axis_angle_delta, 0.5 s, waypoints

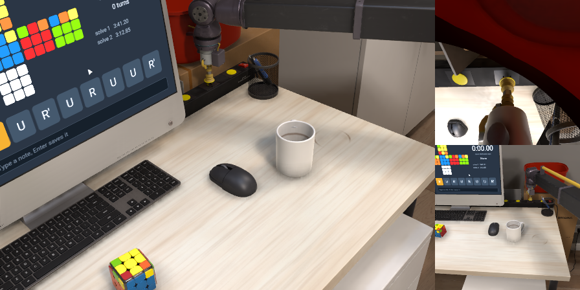R 898 397 54, 0 0 -100, 21 -98 0, 0. Camera 51 1211 698, 58 -57 -59, -72 -69 -5

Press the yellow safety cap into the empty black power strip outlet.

position: 0.0 0.0 -0.8; rotation: 0.40 -0.70 0.60 0.9
